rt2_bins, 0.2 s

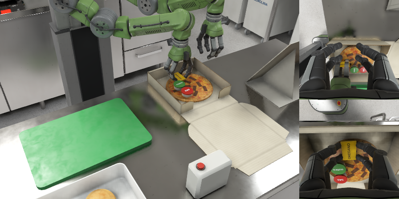R 414 248 32, 0 0 -100, -2 100 0, 35, tips 18 -27 146, 18 25 147, -18 26 146, -18 -26 146. L 439 380 120, 0 0 -100, 100 0 0, 34, tips 18 25 147, 18 -25 147, -18 -26 147, -18 25 147. Base. Camera 1296 -391 780, -67 38 -63, 49 87 0

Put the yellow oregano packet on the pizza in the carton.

0 128 128 127 128 128 128 182 128 124 129 128 134 130 128 134 130 128 122 130 128 128 128 128 128 128 187 128 128 128 128 128 128 128 128 128 128 128 128 128 128 128
